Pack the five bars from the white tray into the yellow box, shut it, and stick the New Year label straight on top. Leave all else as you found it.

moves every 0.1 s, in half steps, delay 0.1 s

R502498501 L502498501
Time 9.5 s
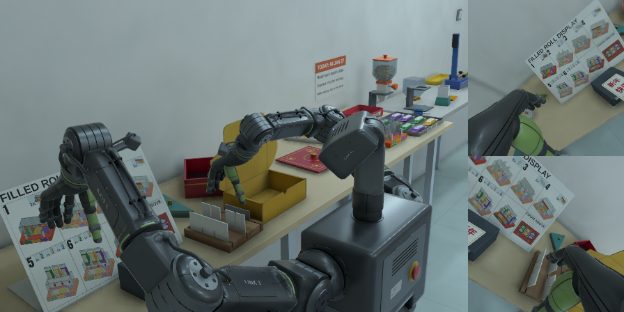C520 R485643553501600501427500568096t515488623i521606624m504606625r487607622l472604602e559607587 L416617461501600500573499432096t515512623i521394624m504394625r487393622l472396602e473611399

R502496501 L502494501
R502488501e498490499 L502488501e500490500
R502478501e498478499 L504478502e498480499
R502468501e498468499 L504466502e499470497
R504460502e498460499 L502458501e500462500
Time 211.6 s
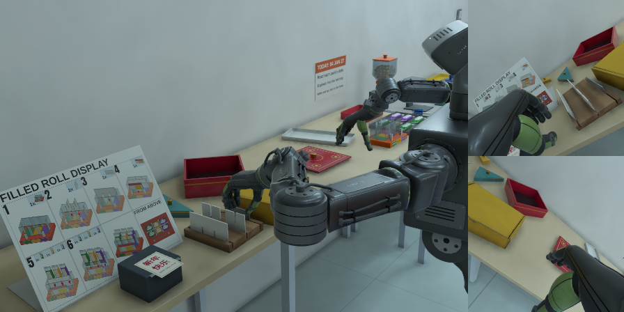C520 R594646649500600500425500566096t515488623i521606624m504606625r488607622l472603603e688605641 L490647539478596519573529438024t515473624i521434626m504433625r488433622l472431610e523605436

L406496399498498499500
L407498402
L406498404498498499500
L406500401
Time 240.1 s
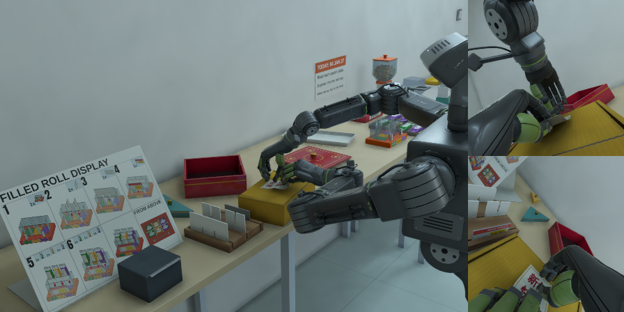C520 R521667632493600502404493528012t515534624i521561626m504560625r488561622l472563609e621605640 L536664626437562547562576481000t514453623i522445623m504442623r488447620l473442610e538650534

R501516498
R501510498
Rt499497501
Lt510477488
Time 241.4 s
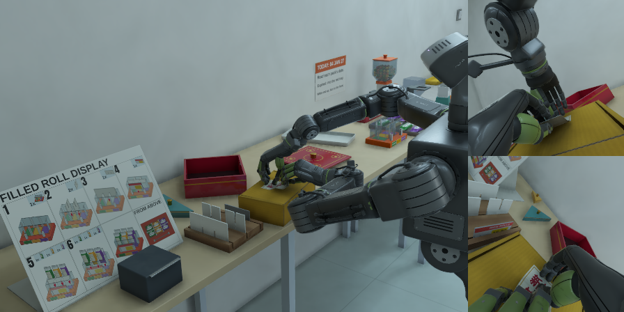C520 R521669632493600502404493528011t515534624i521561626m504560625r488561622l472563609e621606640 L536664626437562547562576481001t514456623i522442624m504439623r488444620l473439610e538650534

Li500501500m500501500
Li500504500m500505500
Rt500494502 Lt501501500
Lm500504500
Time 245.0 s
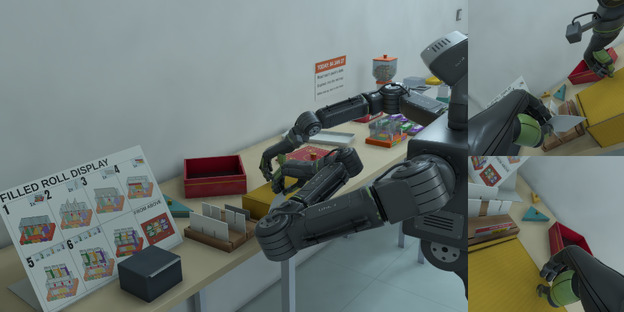C520 R521666629493600502404493528012t515534625i521561626m504560625r488561622l472563609e620604640 L527650572458587526573550454000t514458623i522444623m504443622r488442620l473437610e515644494

R491520482
R501514498
R504502500
R508490497
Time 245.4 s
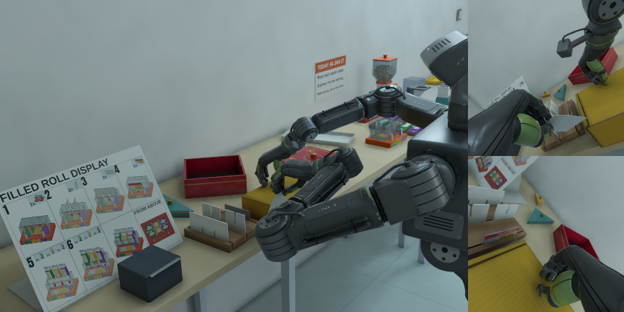C520 R519669627493600502404493529011t515534624i521561626m504560625r488561622l472563609e619606639 L527650572458587526573550454000t515458623i522444623m504443622r488442620l473437610e515644494

R515478492t500498500
R545480471e530478512
R572496457e545484517
R556512467
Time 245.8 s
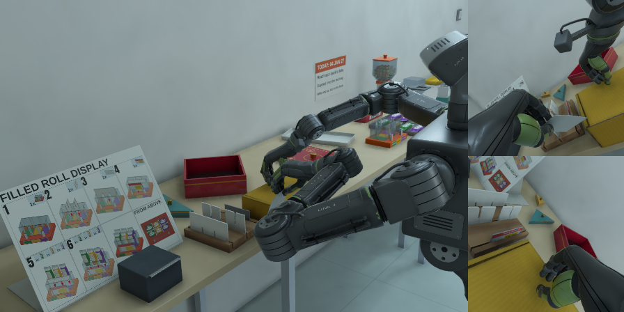C520 R528666621493600502404493529012t515533624i521561626m504560625r488561622l472563609e625602641 L526650572458587526573550454000t515458623i522444623m504443622r488442620l473437610e515644494

R522522486
R501516498 L500496500
R500506500
R504488502
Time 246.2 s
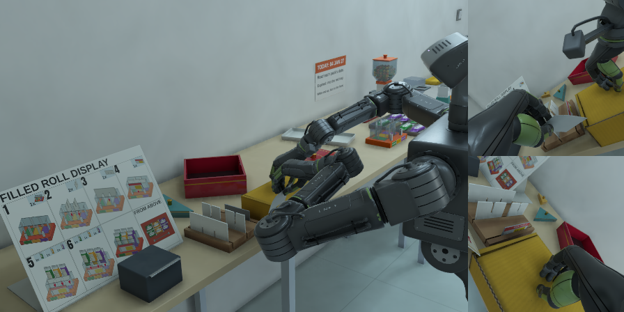C520 R530669620493600502404493529012t515534624i521561626m504560625r488561622l472563609e626604642 L527650572458587526573550454000t515458623i522444623m504443622r488442620l473437610e515644495

R510476511
R524478538
R538496558
R530512543e534504512 Lt500500499
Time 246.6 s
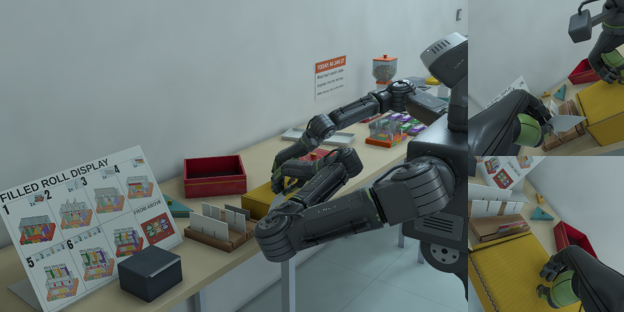C520 R535666627493600502404493529012t515533624i521561626m504560625r488561622l472563609e633603644 L527650572458587526573550454000t515458623i522444623m504443622r488442620l473437610e515644495

R513522515
R500516500
R499506497
hold
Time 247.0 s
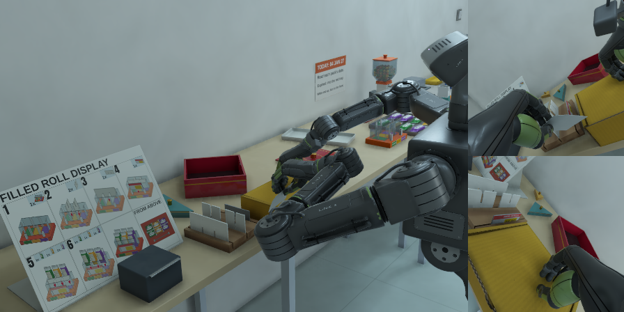C520 R536669629493600502404493529012t515534624i521561626m504560625r488561622l472563609e634604645 L527650572458587526573550454000t515458623i522444623m504443622r488442620l473437610e515644494

hold
Lt500500501
R501500498t501493501i500506500m500506500r500506500l500506500
R501492498t501482501i500514500m500513500r500509500l500510500
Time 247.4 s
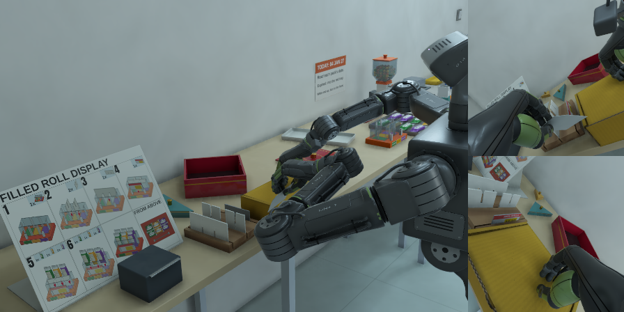C520 R536669629493600502404493529012t515534624i521561626m504560625r488561622l472563609e634604645 L527650572458587526573550454000t514459623i522444623m504443622r488442620l473437610e515644494

R504476502t501480500m500513500r500509500l500510500
R516454517502506501500r500509500l500509500
R533440534500512500500t499497500
R553436556500518500500t499503500
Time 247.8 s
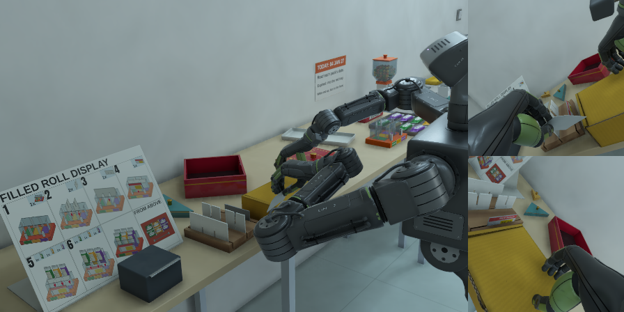C520 R538663632493600502405493531044t516515624i521574626m504574625r488573622l472575610e636602645 L526650572458587526573550454000t514459624i522444623m504443622r488442620l473437610e515644494

R566440574500522500500e573476506
R570446580500524500500t500503500e573480504
R565452573500524500500
R545464553500516500500
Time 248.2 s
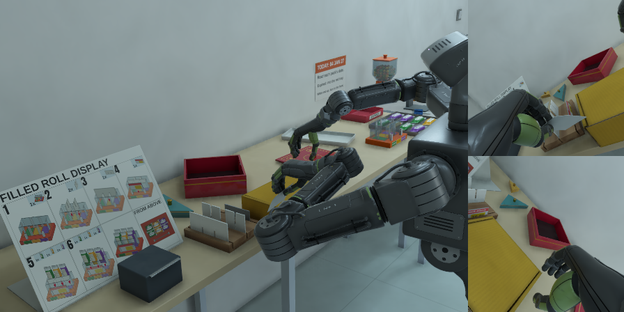C520 R553650650493600503413492548040t515519624i521575626m504574625r488575622l472577610e654597647 L527650573458587526573550454000t514459624i522444623m504443622r488442620l473437610e515644494

R528480529501510498500 Lt501499500
R512488512
hold
hold
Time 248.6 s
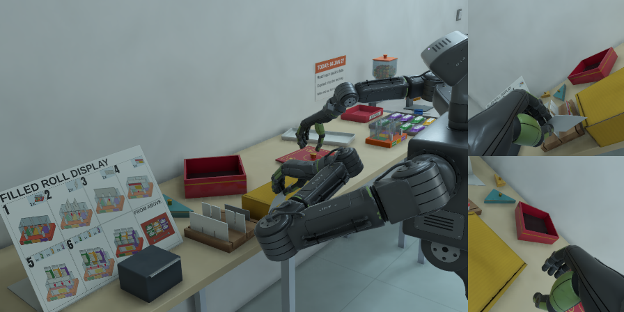C520 R557647654494600504415493552040t515519624i521575626m504574625r488575622l472577610e658597647 L527650573458587526573550454000t515458624i522444623m504443622r488442620l473437610e515644494

Lt500500499
R500498496t500506500i500493500m500494500r500494500l501495500
R491502491499498502500t500512500i500487500m500488500r500488500l501489500
R478506485498494504500t500512500i500487500m500488500r500488500
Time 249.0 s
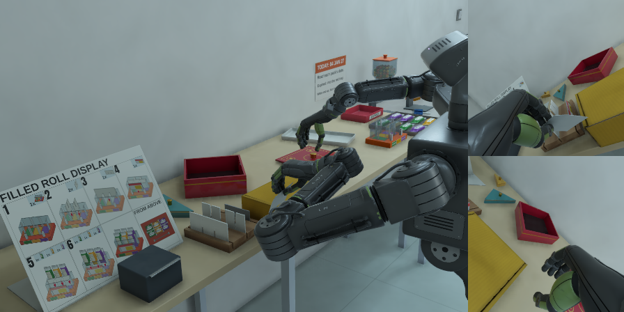C520 R556648654494600503415493552030t515524625i521569626m504569625r488569622l473572610e657597647 L527650572458587526573550454000t515458623i522444623m504443622r488442620l473437610e515644494

R459514474496486505500t500507500i500493500m500495500r500495500 L501498498
R440522462496482505500t500504500i500497500m500496500r500496500l500495500 Lt499499500
R430528457495478506500t500501499i500497499m500499500e441508498
R425528453496476509500t500506498i500495498m500497499e438510495
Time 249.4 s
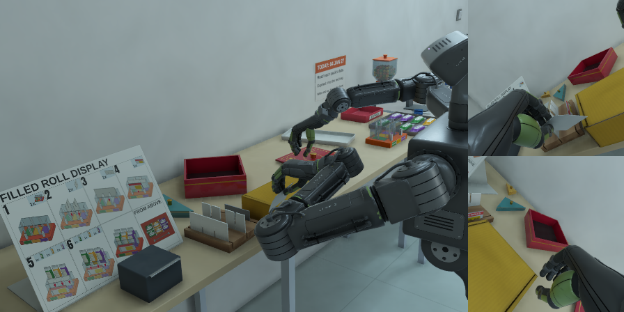C520 R547652648491600500410492543015t515532625i521561626m504562625r488562622l473564610e651599647 L527650573458587526573550454000t515458623i522444623m504443622r488442620l473437610e515644494

R425528453496478509500t500501500i500500499m500499500
R427530454494478508500
R432530456494482508500
R440534458497486507500i500501501
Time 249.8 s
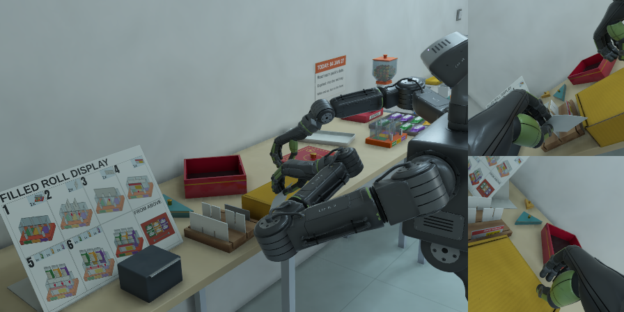C520 R529660637485599493404488527012t515533624i521560625m504561625r488561622l473563610e634604645 L527650572458587526573550454000t514458623i522444623m504443622r488442620l473437610e515644495

R453534464498492504500
R468534474499496502500e461514488
R484528483 Lt500500501
R495522493
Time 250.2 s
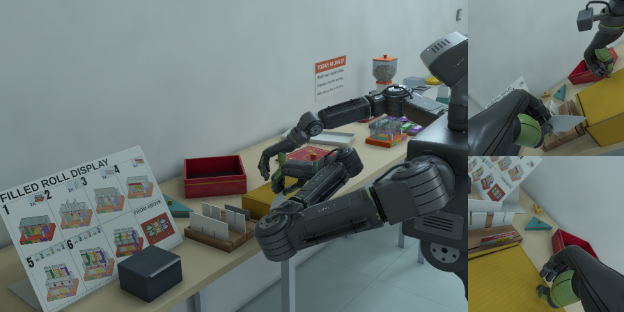C520 R521667631484598491404486522013t515533624i521561626m504561625r488561622l473563610e626607643 L527650572458587526573550454000t514458623i522444623m504443622r488442620l473437610e515644495

R501516498
R503508499
hold
Lt501500499
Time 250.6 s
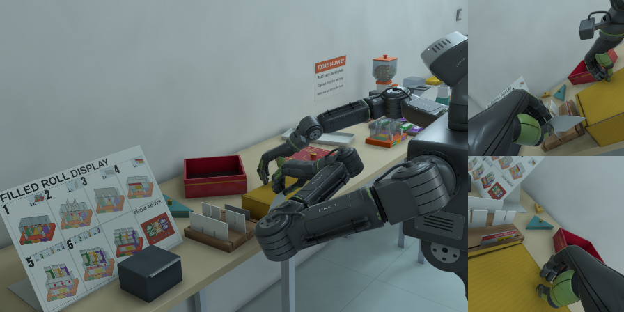C520 R520669631484598491404486523012t515534624i521561626m504561625r488561622l473563610e626608642 L527650572458587526573550454000t514458624i522444623m504443622r488442620l473437610e515644495

hold
hold
hold
hold
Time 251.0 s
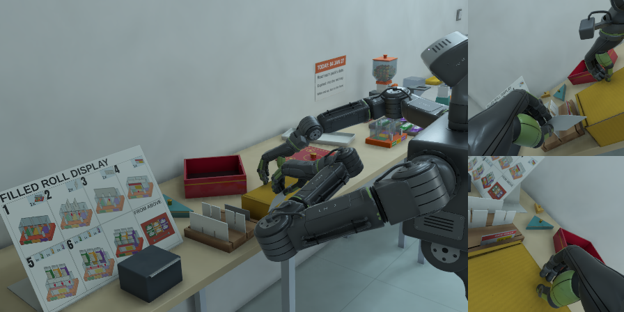C520 R520669631484598491404486523011t515534624i521561626m504561625r488561622l473563610e626608642 L527650572458587526573550454000t515459623i522444623m504443622r488442620l473437610e515644495

hold
R496504503
R492504507t500498501
R484504515
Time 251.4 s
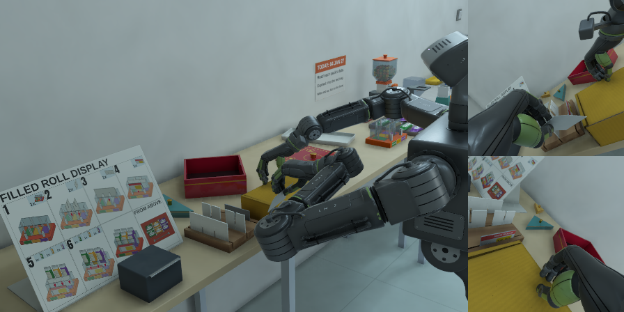C520 R519669632484598491404486523011t516535624i521561626m504561625r488561622l473563610e625609642 L527650572458587526573550454000t515459623i522444623m504443622r488442620l473437610e515644495

R477504520t499497501
R473504525 Lt500499500
R472504526
R473504525
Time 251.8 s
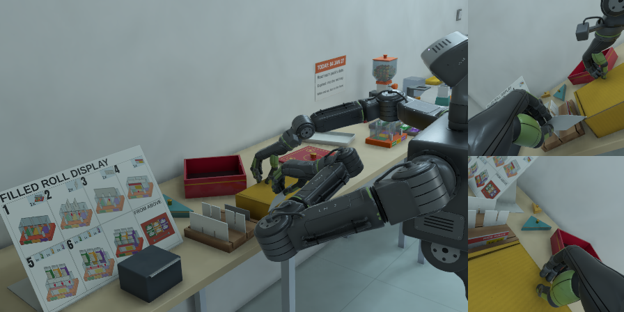C520 R513669637484598491404486523012t516534625i521561626m504561625r488561622l473563610e620611640 L527650572458587526573550454000t515458623i522444623m504443622r488442620l473437610e515644495

R473506523 Lt499500500
R481506517
R490504511
R497504505t499497500
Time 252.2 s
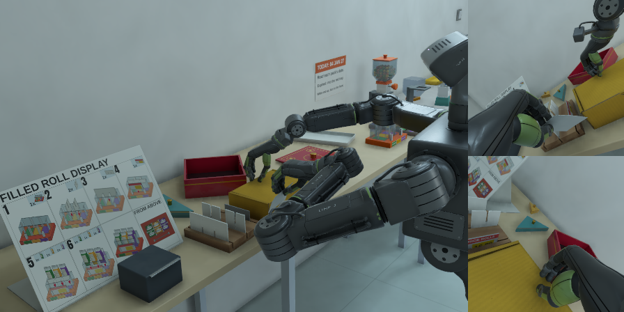C520 R509668641484598491404486523012t515534624i521561626m504561625r488561622l473563610e615613638 L527650572458587526573550454000t514458623i522444623m504443622r488442620l473437610e515644495

hold
Rt498497500
hold
hold
R503498499 L500496509502498505500
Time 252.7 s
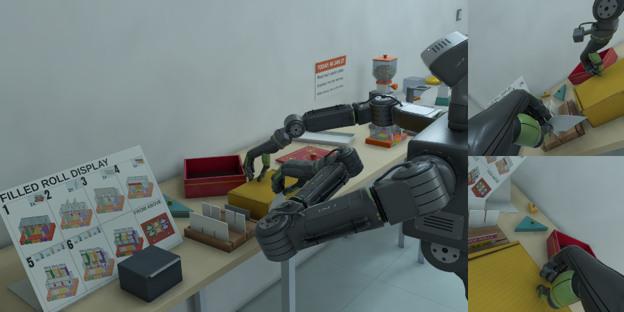C520 R508669641484598491404486523012t515533624i521561626m504561625r488561622l473563610e615613638 L527650572458587526573550454000t514458623i522444623m504443622r488442620l473437610e515644495

R506488501 L499492524503496512500
R514476509502496496500t499498501 L498486546504494520500
R522466519503492493500t501501500 L498480564505492527500t501500500
R539470534504486487500t501502500e513486506 L499484575505490531500e518482578
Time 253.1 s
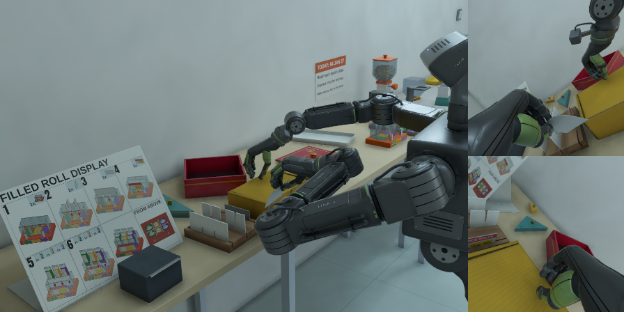C520 R511665643487599492403489520014t514531625i521561626m504561625r488561622l473563610e616611638 L525647582445579526568560458000t514458623i522444623m504443622r488442620l473437610e516643504

R553478546506480483500e516490508 L499490580506490529500e523482578
R561484554507476481500e514494507 L500500582505492522500e530490572
R563488555508476479500 L502508583504492515500e534498567
R561486554509478478500 L502514583503494512500e539500566
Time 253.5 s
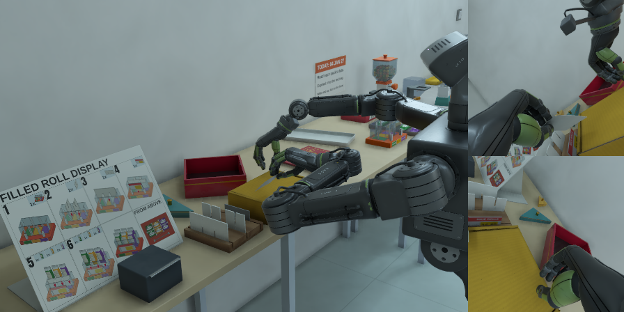C520 R522662653500600495400500506013t514533624i521561626m504561625r488561622l473563610e620610640 L525646597432569524560572464000t515458623i522444623m504443622r488442620l473437610e520640517

R555488547508478479500 L502518583503494512500e543502563
R540490533505484485500 L500518582504494511500
R524494518504490491500 L501518580502496510500
R511494505 L501518576502496510500t499499500
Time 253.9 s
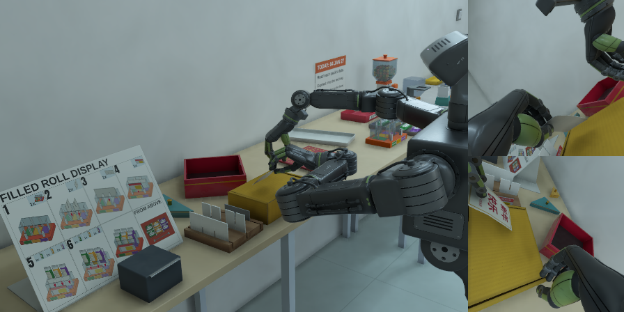C520 R532660663513599500401513493013t514533624i521561626m504561625r488561622l473563610e620608640 L525650616425562522555578469000t515458623i522444623m504443622r488442620l473437610e530640531

R504496500501498498500 L501516567503496508500
L501510549502498505500
L500506529501498503500
L499502511
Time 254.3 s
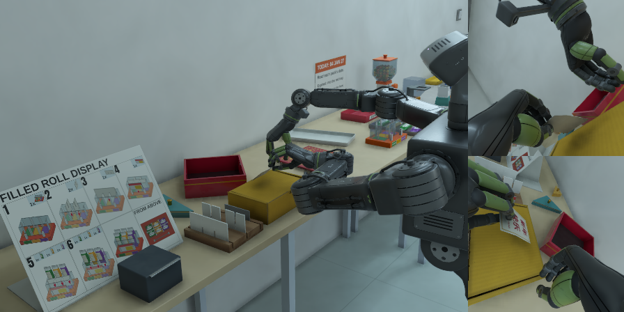C520 R533660664514599501401514491013t514533624i521561626m504561625r488561622l473563610e620608640 L525653630420557520551581471000t514458623i522444623m504443622r488442620l473437610e542641542

hold
hold
hold
hold
L502500496t501500500
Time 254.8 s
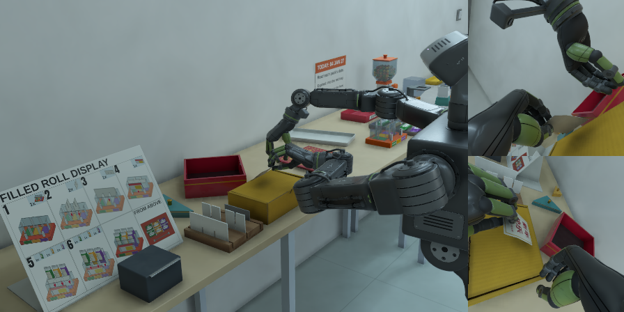C520 R533660663514599501401514491013t514533624i521561626m504561625r488561622l473563610e620608640 L525653630420557520551581471000t514458624i522444623m504443622r488442620l473437610e542641543

L503504499499500502500
L503508499498498504500
L504510500498496504500
L507514499
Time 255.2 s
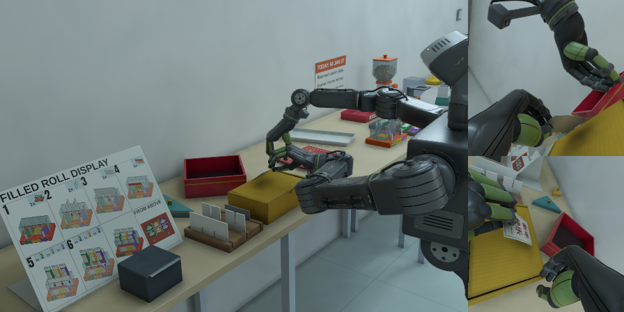C520 R533660663514599501401514491013t514533624i521561626m504561625r488561622l473563610e620608640 L526655630419556518550582471000t515458624i522444623m504443622r488442620l473437610e544642543

L507516495497498501500
R499498493 L506518492t500500499
R494500488 L509518491
R491502482 L509518491
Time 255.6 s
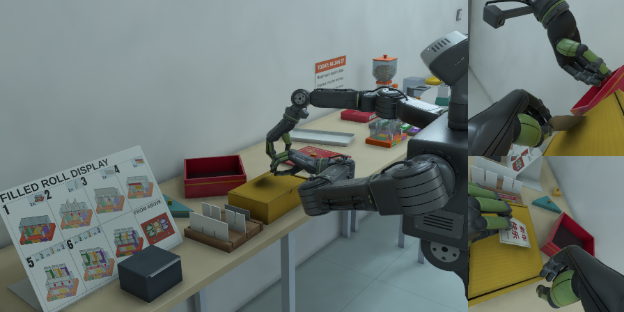C520 R533660663514599501401514491013t514533624i521561626m504561625r488561622l473563610e620608640 L527659630419556517550581470000t515458623i522444623m504443622r488442620l473437610e546644543

R489502477 L509518491e511522496
R489504477 L507518490
R488504479 L506516492
R493502483 L503510493
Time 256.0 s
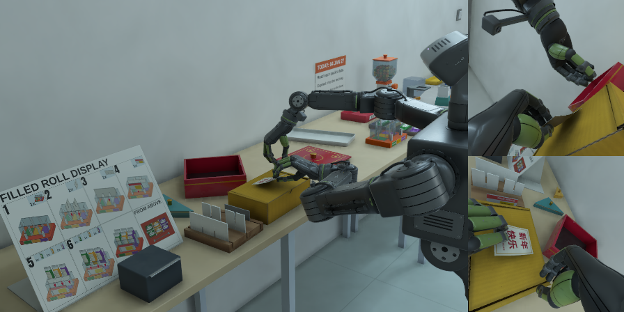C520 R530662659514599501401514491013t514533624i521561626m504561625r488561622l473563610e618609639 L529663628419556517550581470000t515459623i522444623m504443622r488442620l473437610e547648542

R495500487 L503506495t499500501
hold
hold
Lt500499500
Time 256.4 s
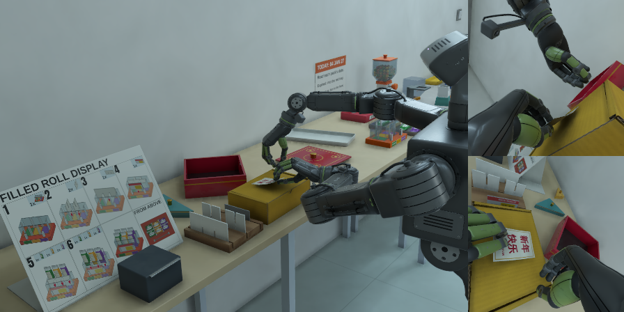C520 R529662657514599501401514491013t514533624i521561626m504561625r488561622l473563610e618609639 L529664628419556517550581470000t514459624i522444623m504443622r488442620l473437610e547648542

hold
hold
hold
R494500488 L501498498500498500500
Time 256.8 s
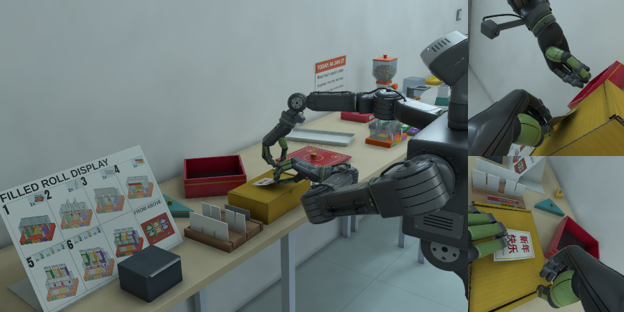C520 R529662657514599501401514491013t514533624i521561626m504561625r488561622l473563610e618609639 L529664628419556517550581470000t514458624i522444623m504443622r488442620l473437610e547648542

R486502478
R474504461 L501498498500498500500
R465506448 L501496498502496501500
R458508440500498500500 L501496498502496501500
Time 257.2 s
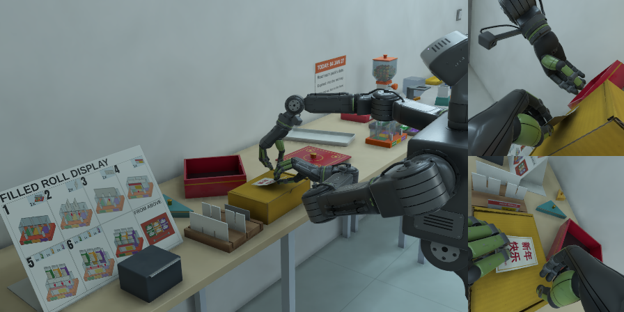C520 R524663650514599501401514491013t514533624i521561626m504561625r488561622l473563610e614609637 L529664628418556515550582472000t514458624i522444623m504443622r488442620l473437610e549648543

R460510441 L501498498t501499499
R468512451e468500478
R476512462
R487512476 L501496498
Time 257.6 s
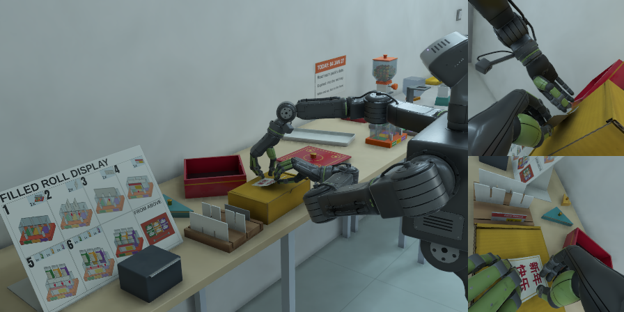C520 R517666640514599501401514490013t514533624i521561626m504561625r488561622l473563610e608610633 L529664628418555514550582472000t515458623i522444623m504443622r488442620l473437610e549649544

R495514487
R499512493
R498506495
hold
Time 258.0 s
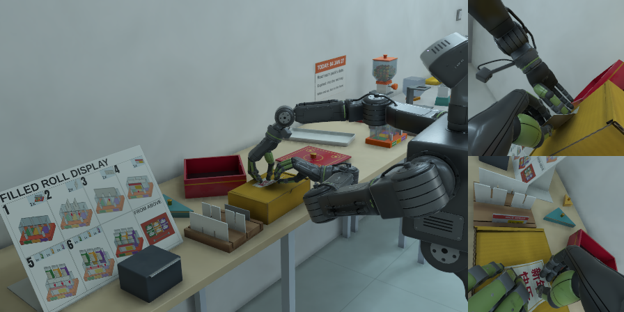C520 R516669639514599501401514491011t514533624i521559625m504560625r488561622l473563610e607611632 L529664629418555514550582472000t515458623i522444623m504443622r488442620l473437610e549649544

R502502496
Lt500500501
hold
Ri501502501
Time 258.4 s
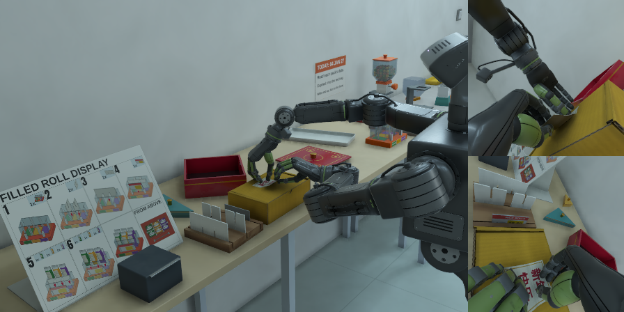C520 R515669639513599501401513491011t514533624i521559625m504560625r488561622l473563610e607611632 L529664629418555515550582472000t515458623i522444623m504443622r488442620l473437610e549649544

Lt499500500m500500501
Ri501503501m500502501
Lt499500499
hold
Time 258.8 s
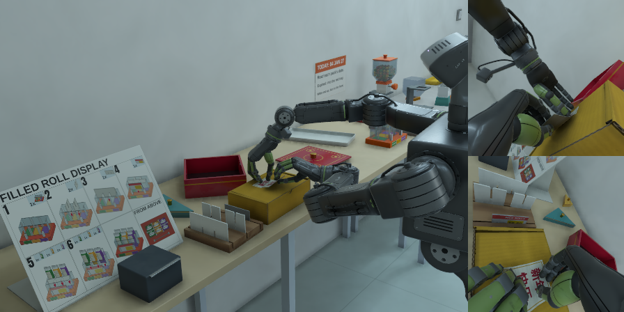C520 R515668639513599501401513491012t514533625i521559625m504560625r488561622l473563610e607611632 L529664629418555515550582472000t515458624i522444623m504442623r488442620l473437610e549649544

Ri500504500
hold
Lt491506500i499494502m500494502r499494502l500497500
Lt489516500i499492502
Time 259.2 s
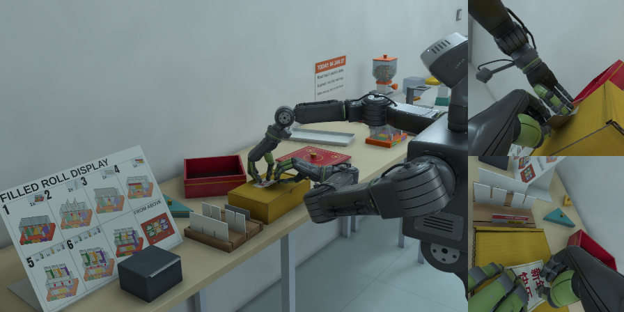C520 R515669639513599501401513491013t514533625i521561625m504560625r488561622l473563610e607611632 L529664629418555514550582472002t513459623i521443623m504442624r488441620l473437610e549649544

Ri500502501
Lt495516500i500497501
Lt498515499
Lt501510500
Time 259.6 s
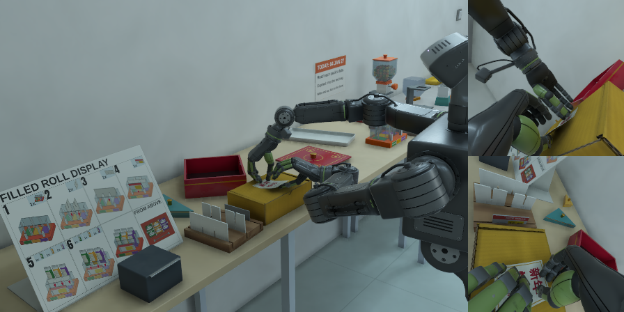C520 R515669639513599501401513490012t514533625i521560625m504560625r488561622l473563610e607611632 L529664629418555515550582472025t506476623i521436625m504437625r487436622l473434610e549649544

Rm500503501 Lt504505501
hold
hold
Ri499502501
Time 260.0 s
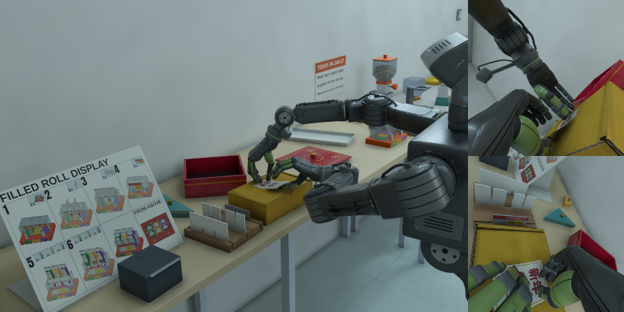C520 R516668639513599501401513490013t514533625i521561625m504560625r488561622l473563610e607611632 L529664628418555514550582472026t507477623i521437626m504437625r487436622l473434610e549649544

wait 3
Ri500503501
Ri501503501
hold
L502498496
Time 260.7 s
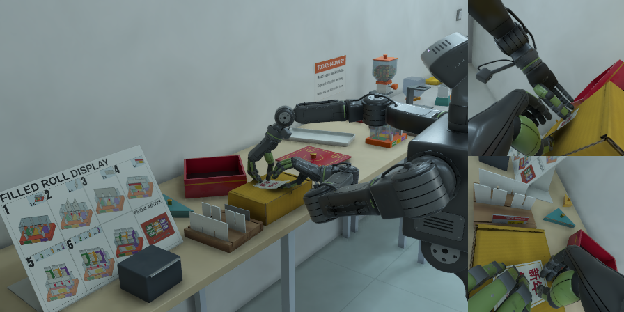C520 R515668639513599501401513491013t514533625i521560626m504561625r488561622l473563610e607611632 L529664628418555514550582472026t508477623i521437626m504437625r487436622l473434610e549649544

L505494494501502498500
L512492488502504496500
Rm500501501 L519490480501508494500
L522492473500512491500t500502500
